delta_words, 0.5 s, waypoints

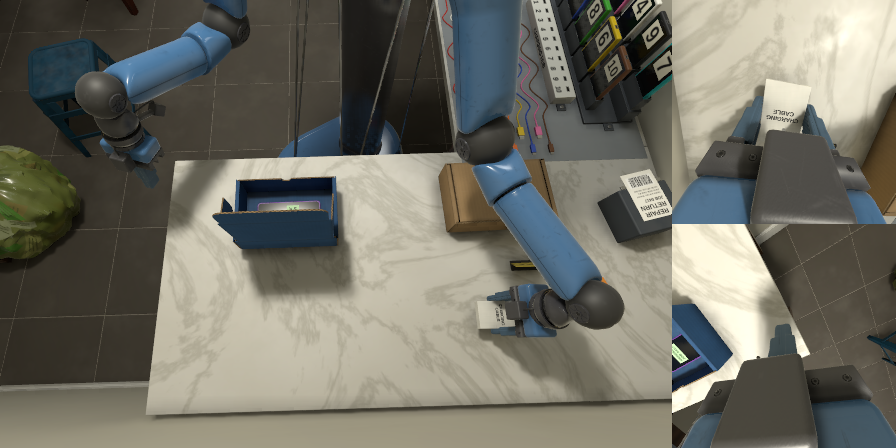R -412 731 338, -7 97 -25, -96 0 27, 0. L 337 801 55, -27 96 0, 0 0 100, 57. Base. Camera 857, -1 95 31, 100 1 0

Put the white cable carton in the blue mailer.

R left 1 away 1 tipaway 0 L left 122 up 36 away 89 ccw 29 close 3 B500500500
